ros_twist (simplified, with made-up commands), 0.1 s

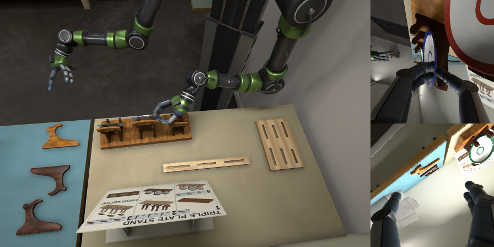R 531 -584 965, 75 60 -27, -43 76 48, 126, tips 0 -73 146, 12 72 147, -12 71 146. L 438 -75 994, 64 -60 -47, 61 77 -15, 0, tips 0 13 143, 12 -1 145, -12 -2 144. Base. Camera 753 223 1759, -41 -21 -89, -52 86 4

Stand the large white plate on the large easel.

right_twist: {linear: {x: 0.000, y: 0.000, z: 0.000}, angular: {x: 0.00, y: 0.00, z: 0.00}}
right_gripper: {position: 0.126}
right_thumb: {thumb_x: 0.000, thumb_y: 0.000, thumb_z: 0.000}
right_index: {index_x: 0.000, index_y: 0.000, index_z: 0.000}
right_middle: {middle_x: 0.000, middle_y: 0.000, middle_z: 0.000}
left_twist: {linear: {x: 0.000, y: 0.000, z: 0.000}, angular: {x: 0.00, y: 0.00, z: 0.00}}
left_gripper: {position: 0.000}
left_thumb: {thumb_x: 0.000, thumb_y: 0.005, thumb_z: 0.014}
left_index: {index_x: 0.000, index_y: 0.011, index_z: -0.010}
left_middle: {middle_x: 0.000, middle_y: -0.001, middle_z: 0.012}
cmd_vel: {linear: {x: 0.000, y: 0.000}, angular: {z: 0.00}}
